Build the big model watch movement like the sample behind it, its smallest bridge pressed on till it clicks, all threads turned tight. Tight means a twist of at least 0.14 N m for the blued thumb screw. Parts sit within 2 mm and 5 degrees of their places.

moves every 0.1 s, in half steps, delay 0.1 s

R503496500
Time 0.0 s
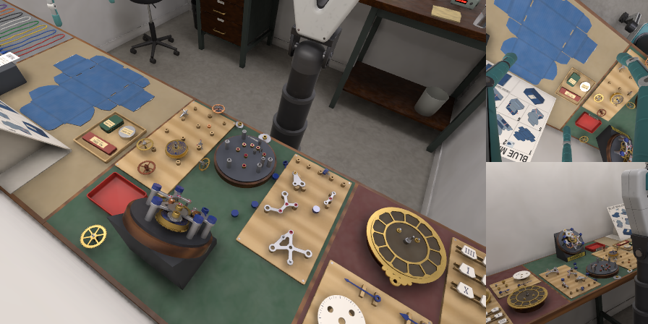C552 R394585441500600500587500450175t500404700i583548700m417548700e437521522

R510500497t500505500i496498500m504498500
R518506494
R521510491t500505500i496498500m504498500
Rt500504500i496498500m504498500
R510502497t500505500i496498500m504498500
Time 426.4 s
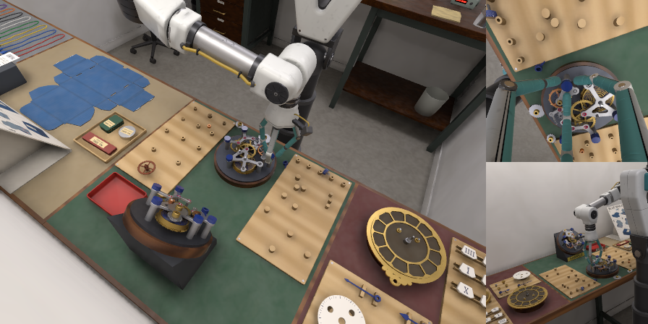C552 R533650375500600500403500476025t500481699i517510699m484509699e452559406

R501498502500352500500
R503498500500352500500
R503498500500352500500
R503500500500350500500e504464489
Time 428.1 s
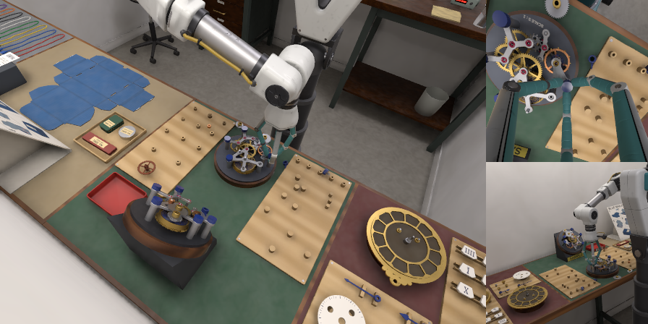C552 R533651375501600500580500440015t500487699i512507699m488507699e455545401

R504498502498544501500
R504498502500588500500
R504498502500622500500
R503498500500640500500i483491493m517489493
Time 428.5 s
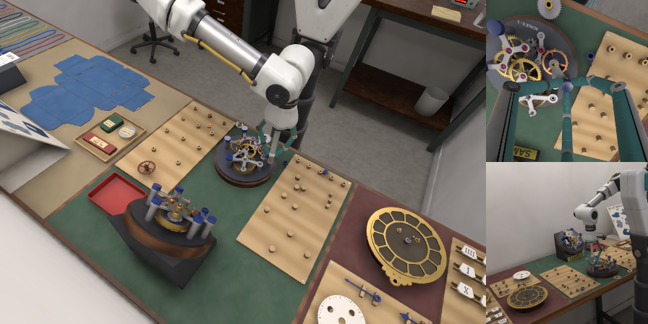C552 R533651375500600500568499427015t500487699i513506699m488507699e454546401

R503496500501646502500t500516494i480490491m519488491e493524510
R503498500500648500500t500513496i484492494m515490494
R504498499500648500500
R503498500500648500500
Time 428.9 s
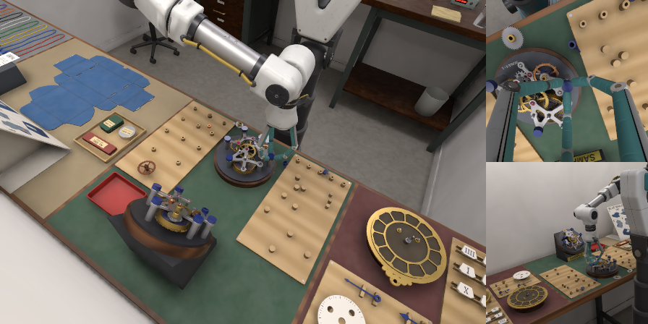C552 R533651375500600500499500400014t500487699i512507699m488507699e454550403

R503498500500650500500t500514495i483491493m517489493
R503498500500650500500i484492493m516490493
R503498500500650500500
R503498500500648500500e494528515
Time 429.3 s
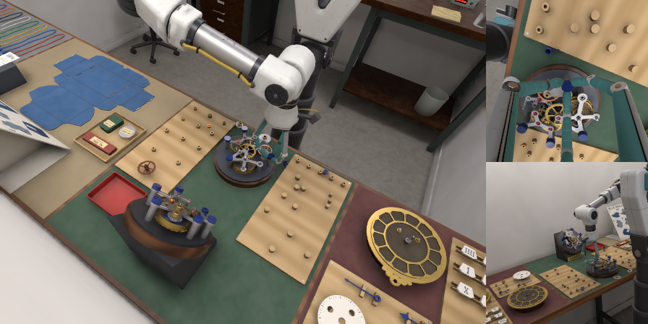C552 R533651375500600500428500431015t500487699i512507699m488507699e453555405

R503498500500648500500
R503498500500648500500
R503498500500650500500
R503498500500650500500
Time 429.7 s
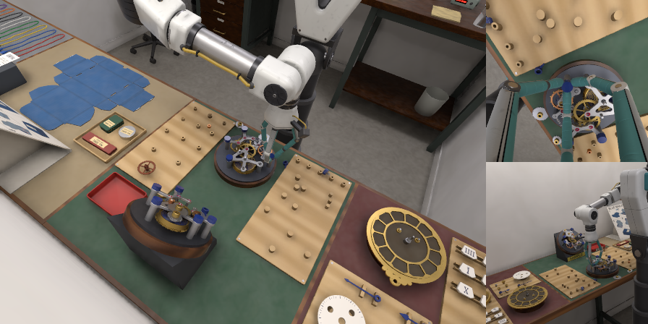C552 R533651375500600500400500504015t500487699i512507699m488507699e452560407

R503496500501650502500
R503498500501648502500
R503498500501648502500t500512496i483492494m515488493
R501498502500648500500
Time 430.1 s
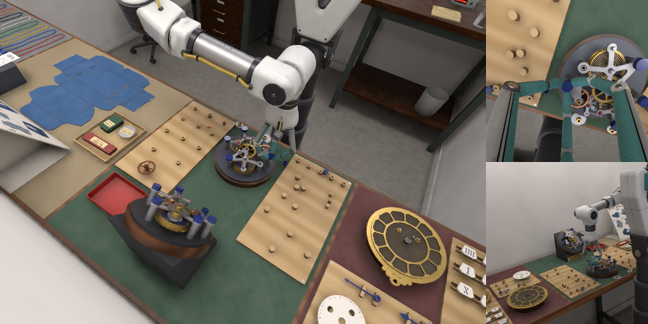C552 R533651375500600500433500574015t500487699i512507699m488507699e452567409

R501496502498650501500
R503496500500650500500
R503498500500650500500
R503498500500648500500
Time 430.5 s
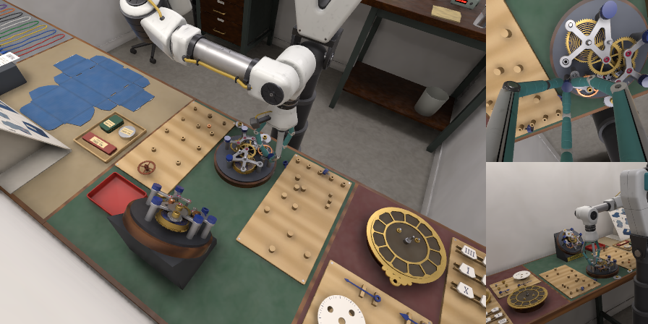C552 R533651375500600500507500600015t500487699i512507699m488506699e453574413

R503498500500648500500e507542522
R503496500501644502500t500510497i488493495m512492495
R503496500501614502500t500503499i496498499m504497499
R504498502500580500500t500499500i501500500m499500500
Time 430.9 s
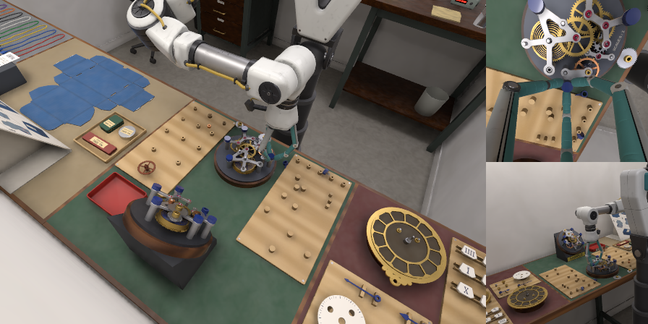C552 R533651375501600500576500565015t500487699i512507699m488507699e454581416

Rt500499500i501501500m499500500
R504498502498520501500t500498500i501501500m498501500
R503498500t500498500i501502500m498501500
Rt500498500i502502500m498501500
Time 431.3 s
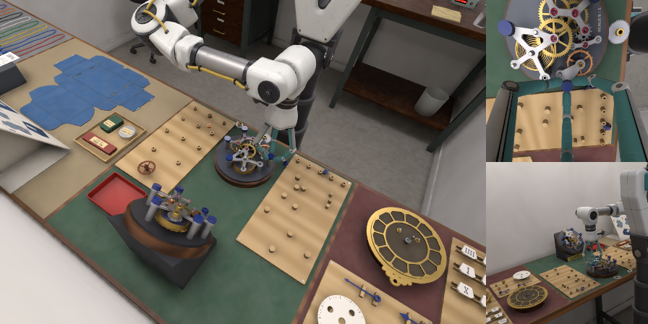C552 R533651375500600500594500535019t500484699i514508699m486508700e455584418

Ri501501500m498501500
Rt500498500i501500500
R503498500500492500500i501500500m499501500
R503498500500456500500
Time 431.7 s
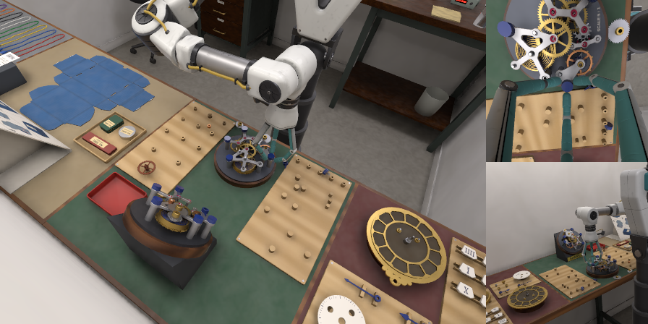C552 R533651375500600500594500535024t500482699i516509699m484509700e455584417

R503498500500412500500
R503496500500378500500
R501496502501362502500
R503496500500356500500
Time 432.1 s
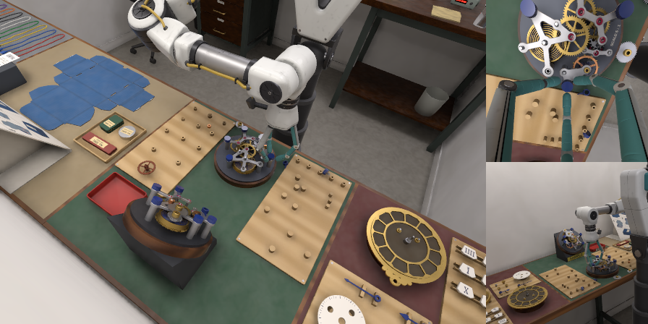C552 R533651375500600500570500572025t500481699i516510699m483509700e454581416

R503496500500352500500
R504496502500352500500
R504496502500350500500
R502496503500352500500
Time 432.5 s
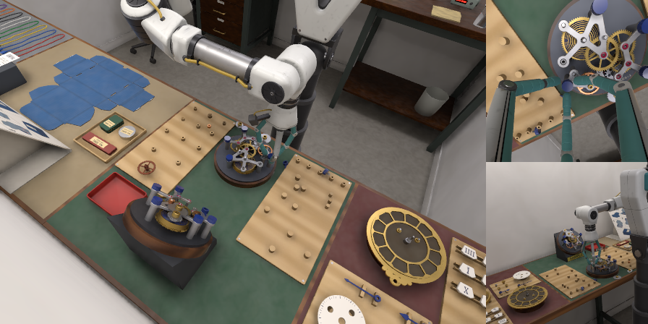C552 R533651375500600500498500600025t500481699i516510699m483509700e453574412

R503496500500352500500
R501498502500352500500e495452484
R501498502500350500500
R503498500500350500500
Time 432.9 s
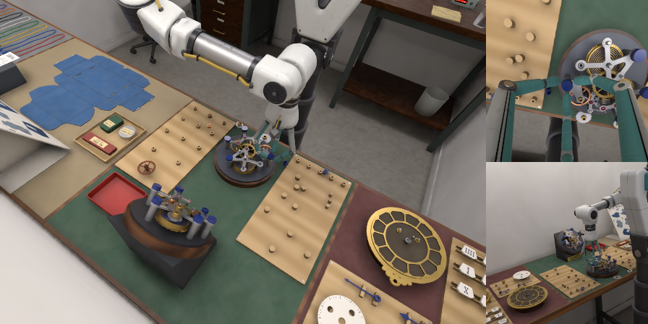C552 R533650375500600500427500568025t500481699i516510699m483509700e452567409

R503498500500350500500
R503498500500352500500
R503498500500352500500
R503498500500352500500
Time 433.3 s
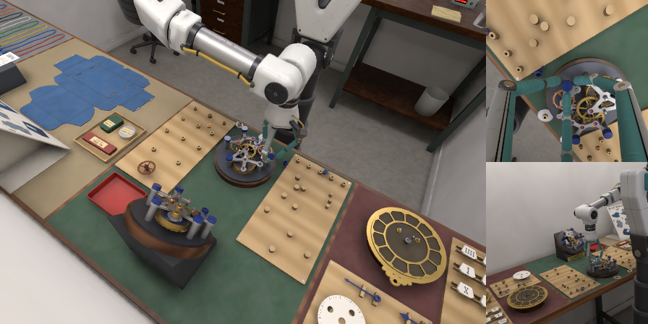C552 R533650375500600500400500495025t500481699i516510699m483509700e452560407

R503498500500352500500
R501498502500352500500
R501498502500350500500
R501500502500350500500
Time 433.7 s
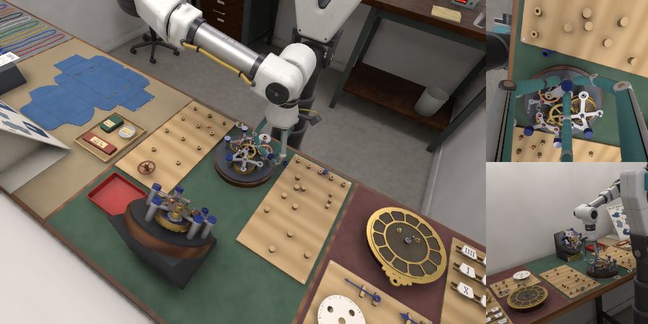C552 R533650375500600500434500425025t500481699i516510699m483509700e453555405

R503500500500350500500
R504500502500352500500
R503500500500352500500
R503502500500352500500e507470490
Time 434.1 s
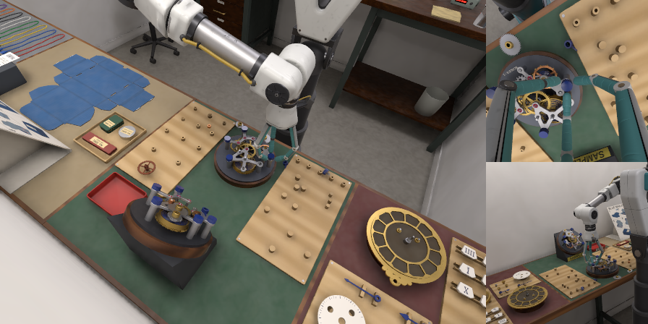C552 R533651375500600500508500400025t500481699i516510699m483509700e453550403

R503500500500356500500t500502500i498499500m503498500
R503500500500386500500t500504500i496498500m505497500
R503500500500422500500t500504500
R501500502500456500500t500504500i496497500m505497500
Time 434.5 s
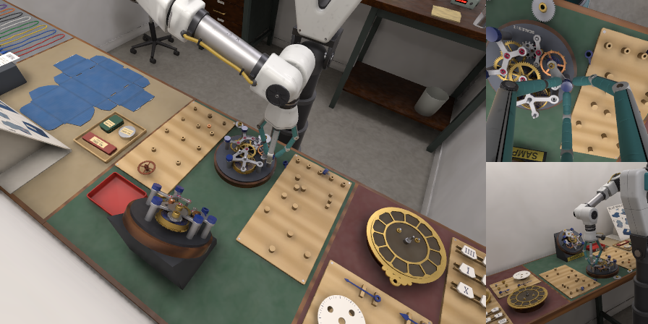C552 R533651375500600500572500430019t500484699i514508699m487507700e454546401

Rt500499500i500499500m501500500
Rt500505498i493495497m509495496
Rt500512496i485491494m517491493
Rt500517493i478487490m523487489
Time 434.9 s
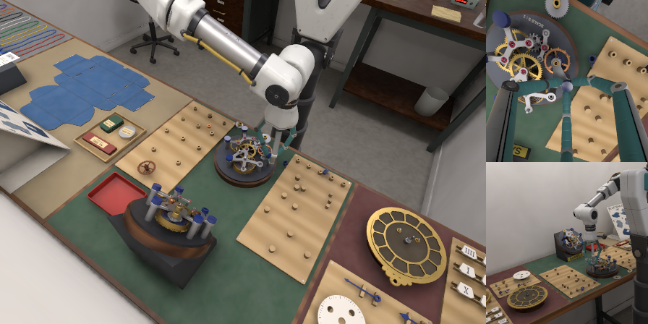C552 R533651375501600500580500440016t500485699i513508699m487506700e455545401

Rt500516494m523488490
R504498502500508500500t500511496i484490493m518491492
R506498501500546500500m518491493
R506498501501588502500
R504498502501622502500
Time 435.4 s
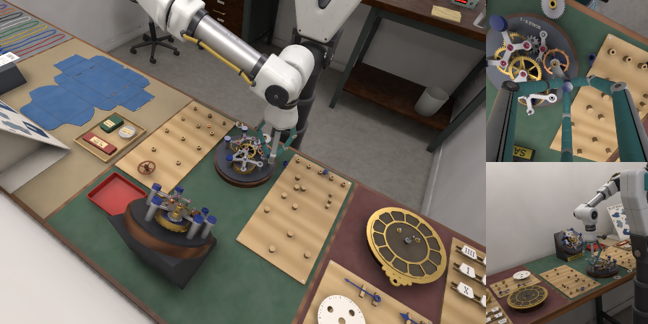C552 R533651375501600500573500432015t500486698i512506699m488506699e454545401

R504498502501640502500t500513496i481491493m520489492
R504498502498646501500t500515495i478489491m522488490
R504498502498648501500t500517494i476488490m525487489
R503498500500648500500
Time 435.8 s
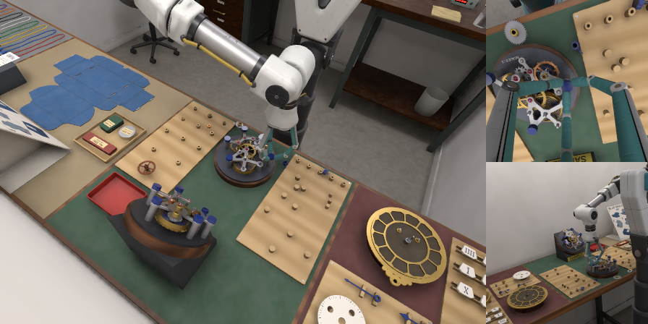C552 R533651375500600500509500400014t500487698i512507699m488506699e454549402

R503498500500650500500t500513496i480490492m521488491e491528514
R503498500500650500500t500510497i483492494m518490493
R503498500500650500500
R503498500500648500500i483492493m518491493
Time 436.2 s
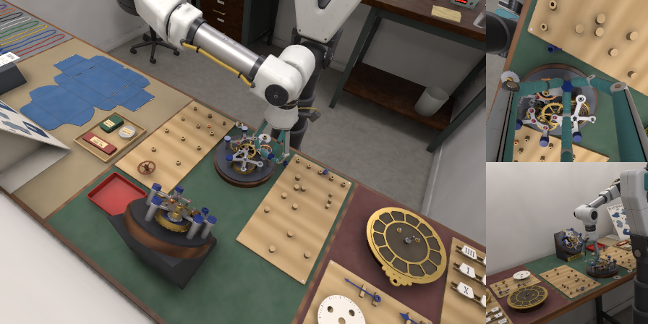C552 R533651375500600500435500424015t500487698i512507699m488506699e453554404

R503498500500648500500
R503498500500648500500
R503498500500650500500
R503498500500650500500
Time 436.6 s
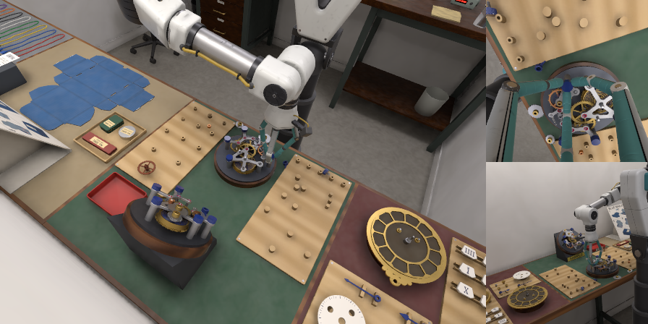C552 R533651375500600500400500494015t500486698i512507699m488506699e452560406

R503498500500650500500
R503498500501648502500
R503498500501648502500e499532516
R503498500501648502500i482493493
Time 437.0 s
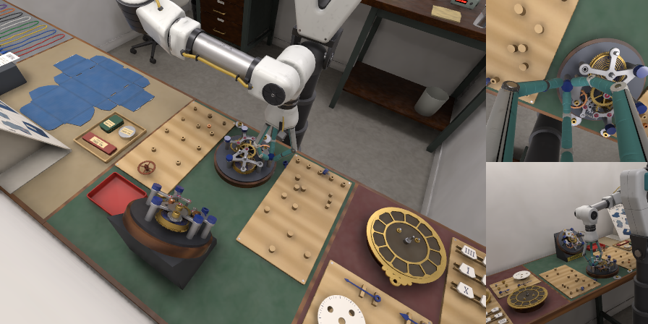C552 R533651375501600500426500567015t500486698i512507699m488507699e452566409

R503498500498650501500
R503498500498650501500
R503498500500650500500
R503498500500648500500
